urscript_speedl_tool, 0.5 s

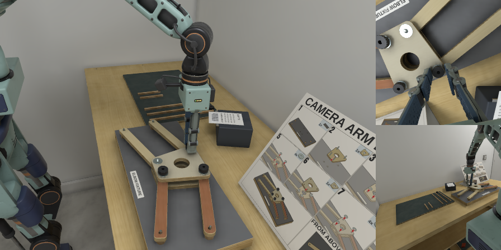R 29 442 614, 0 100 0, -20 0 98, 30. Base. Camera 541, 3 53 85, 100 -5 0

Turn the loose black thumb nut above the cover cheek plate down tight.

speedl(in_tool([0.000, -0.001, -0.001, 0.00, 0.00, -1.92]), a=5)
rq_move(199)
set_base([0.000, 0.000, 0.000])
